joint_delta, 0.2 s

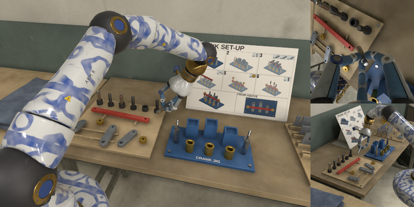R joints 5 56 -42 71 57 87 40, 578 -144 79, 2 48 -88, -6 -88 -48, 10, tips 0 -11 144, 13 7 145, -13 7 145. Torso joints 513. Base. Camera -106 -269 537, 81 20 -54, 24 -97 0

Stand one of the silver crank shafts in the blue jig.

R420467450540443433531490t501503499i483496491m518496490 B500500500
